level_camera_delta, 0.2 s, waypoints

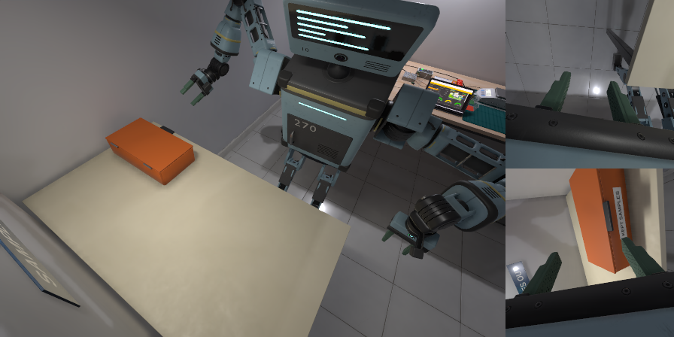R -270 600 975, -67 49 -56, 28 86 43, 89. L 494 680 311, 5 100 5, -74 0 67, 54. Base. Camera 831, 4 74 67, 100 -6 0

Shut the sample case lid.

done
